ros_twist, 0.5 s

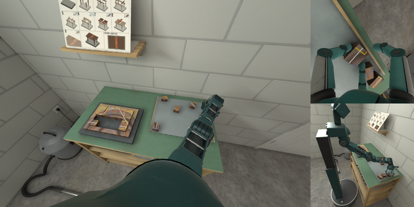R 641 -306 52, -1 -36 -93, -88 -44 18, 62, tips 0 -39 152, 34 20 152, -34 20 152. Base. Camera 106 15 733, 64 13 -76, 20 -98 0

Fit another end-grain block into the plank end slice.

twist: {linear: {x: 0.000, y: 0.000, z: 0.000}, angular: {x: 0.00, y: 0.00, z: 0.00}}
gripper: {position: 0.054}
thumb: {thumb_x: 0.000, thumb_y: 0.014, thumb_z: 0.001}
index: {index_x: 0.000, index_y: 0.000, index_z: 0.000}
middle: {middle_x: 0.010, middle_y: -0.007, middle_z: 0.000}
cmd_vel: {linear: {x: 0.000, y: 0.000}, angular: {z: 0.000}}
